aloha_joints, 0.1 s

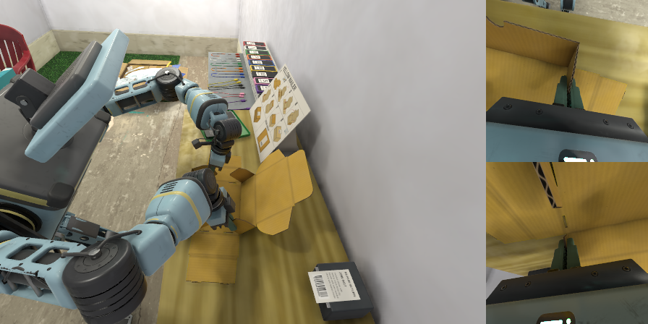R joints 145 25 -114 102 -101 69 -95, 594 -109 902, 46 -5 -89, 10 100 -1, 4. L joints 137 23 -106 81 -63 93 -131, 525 126 900, -28 4 -96, 10 99 1, 3. Torso joints 328. Base. Camera 533 -545 1582, 12 72 -68, 99 -10 7
[2.393, 0.396, -1.851, 1.417, -1.096, 1.627, -2.280, 0.03, 2.523, 0.433, -1.984, 1.777, -1.763, 1.203, -1.658, 0.03, 0.328, 0.000, 0.000, 0.000]

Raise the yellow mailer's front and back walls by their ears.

[2.399, 0.405, -1.874, 1.448, -1.154, 1.533, -2.264, 0.17, 2.482, 0.425, -1.954, 1.713, -1.604, 1.229, -1.779, 0.05, 0.328, 0.000, 0.000, 0.000]
